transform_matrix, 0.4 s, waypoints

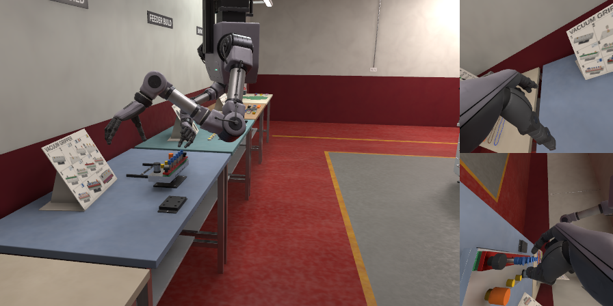R 193 -200 170, 61 46 -65, -47 87 18, 16, tips 15 25 124, 22 68 125, 5 45 66, -12 42 59, -28 39 54. L 498 375 335, 0 0 -100, -100 0 0, 96, tips 15 12 123, 26 -105 124, 5 -106 125, -16 -106 122, -40 -102 103. Base. Camera 557 1730 615, -30 -92 -24, -95 30 1
right matrix: -0.644 -0.467 0.605 0.193 -0.193 0.865 0.462 -0.200 -0.740 0.181 -0.648 0.170; gripper: 0.016; thumb: 0.015 0.025 0.124; index: 0.022 0.068 0.125; middle: 0.005 0.045 0.066; ring: -0.012 0.042 0.059; little: -0.028 0.039 0.054
left matrix: 0.000 -1.000 0.000 0.498 -1.000 0.000 -0.001 0.375 0.001 0.000 -1.000 0.335; gripper: 0.096; thumb: 0.015 0.012 0.123; index: 0.026 -0.105 0.124; middle: 0.005 -0.106 0.125; ring: -0.016 -0.106 0.122; little: -0.040 -0.102 0.103
base: 0.000 0.000 0.000

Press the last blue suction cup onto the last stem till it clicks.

right matrix: -0.671 -0.577 0.466 0.199 -0.354 0.801 0.482 -0.195 -0.651 0.159 -0.742 0.204; gripper: 0.032; thumb: 0.015 0.015 0.124; index: 0.023 0.078 0.126; middle: 0.005 0.043 0.074; ring: -0.012 0.040 0.065; little: -0.027 0.038 0.058
left matrix: 0.000 -1.000 0.000 0.498 -1.000 0.000 0.000 0.375 0.000 0.000 -1.000 0.336
